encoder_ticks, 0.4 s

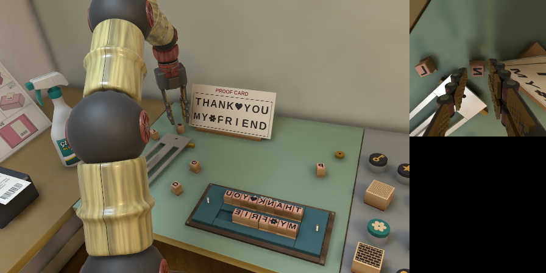R joints -5 32 21 66 0 61 161, 735 57 61, 0 0 -100, 41 -91 0, 33. Torso joints 135. Base. Camera -248 -199 675, 81 14 -57, 10 -99 -11
1995,2408,2292,2802,2046,2737,3876,33,135,0,0,2048

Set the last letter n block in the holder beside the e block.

1995,2418,2301,2803,2046,2717,3877,33,135,0,0,2048
